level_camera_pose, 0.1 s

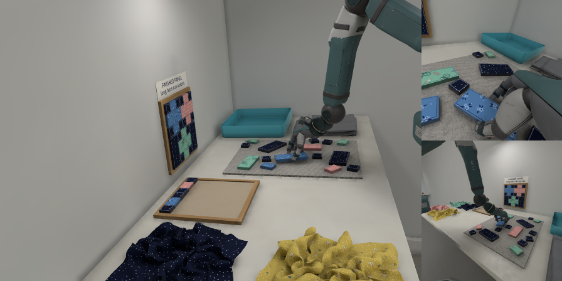R 251 488 1254, -47 88 -4, -10 0 100, 28, tips 15 16 124, 15 76 125, 6 44 71. Base. Camera 518, -3 30 95, 99 10 0
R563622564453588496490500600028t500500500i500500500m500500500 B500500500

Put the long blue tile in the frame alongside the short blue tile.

R559617561455589493485500599013t500505500i500496500m500500499
